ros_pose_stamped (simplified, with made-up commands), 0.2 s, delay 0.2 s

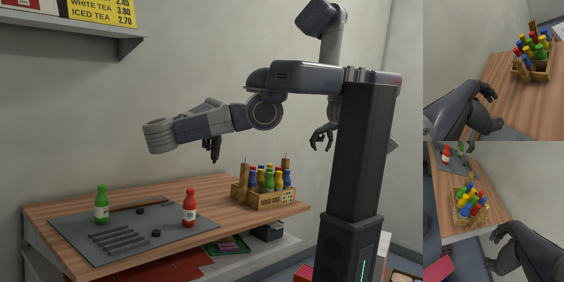R 373 -529 246, 0 0 -100, 74 67 0, 38, tips 15 21 124, 24 73 125, 7 73 125, -9 40 66, -21 39 60. L 437 81 235, -1 -1 -100, -77 63 0, 41, tips 15 -19 125, 24 -75 126, 6 -75 125, -10 -40 66, -21 -39 59. Base. Camera -626 956 564, 77 -61 -19, -61 -79 8
right_pose: {position: {x: 0.3734, y: -0.5295, z: 0.2460}, orientation: {x: 0.407, y: 0.913, z: -0.001, w: 0.000}}
right_gripper: {position: 0.0378}
right_thumb: {thumb_x: 0.0150, thumb_y: 0.0206, thumb_z: 0.1243}
right_index: {index_x: 0.0236, index_y: 0.0734, index_z: 0.1252}
right_middle: {middle_x: 0.0067, middle_y: 0.0734, middle_z: 0.1249}
right_ring: {ring_x: -0.0095, ring_y: 0.0401, ring_z: 0.0661}
right_little: {little_x: -0.0213, little_y: 0.0393, little_z: 0.0596}
left_pose: {position: {x: 0.4374, y: 0.0807, z: 0.2347}, orientation: {x: 0.428, y: -0.904, z: 0.001, w: 0.005}}
left_gripper: {position: 0.0412}
left_thumb: {thumb_x: 0.0149, thumb_y: -0.0186, thumb_z: 0.1247}
left_index: {index_x: 0.0242, index_y: -0.0747, index_z: 0.1256}
left_middle: {middle_x: 0.0060, middle_y: -0.0750, middle_z: 0.1251}
left_ring: {ring_x: -0.0101, ring_y: -0.0401, ring_z: 0.0659}
left_little: {little_x: -0.0211, little_y: -0.0394, little_z: 0.0592}
base: {forward: 0.0000, left: 0.0000, turn_left: 0.000}

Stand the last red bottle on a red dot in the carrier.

right_pose: {position: {x: 0.3734, y: -0.5294, z: 0.2462}, orientation: {x: 0.407, y: 0.913, z: -0.001, w: 0.001}}
right_gripper: {position: 0.0379}
right_thumb: {thumb_x: 0.0152, thumb_y: 0.0204, thumb_z: 0.1244}
right_index: {index_x: 0.0237, index_y: 0.0728, index_z: 0.1253}
right_middle: {middle_x: 0.0067, middle_y: 0.0726, middle_z: 0.1251}
right_ring: {ring_x: -0.0095, ring_y: 0.0401, ring_z: 0.0654}
right_little: {little_x: -0.0209, little_y: 0.0393, little_z: 0.0589}
left_pose: {position: {x: 0.4061, y: 0.1683, z: 0.2050}, orientation: {x: 0.432, y: -0.902, z: 0.001, w: 0.005}}
left_gripper: {position: 0.0414}
left_thumb: {thumb_x: 0.0142, thumb_y: -0.0185, thumb_z: 0.1247}
left_middle: {middle_x: 0.0060, middle_y: -0.0749, middle_z: 0.1258}
left_ring: {ring_x: -0.0102, ring_y: -0.0402, ring_z: 0.0653}
left_little: {little_x: -0.0208, little_y: -0.0394, little_z: 0.0592}
